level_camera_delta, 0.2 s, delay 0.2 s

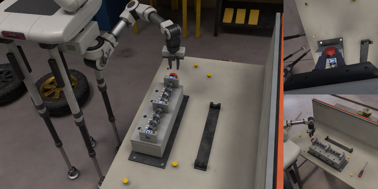R 70 964 1239, 1 100 7, 96 1 -27, 28. Base. Camera 1997, -7 68 73, 99 11 0

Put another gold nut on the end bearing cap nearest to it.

R496504530505429500500 B500500500
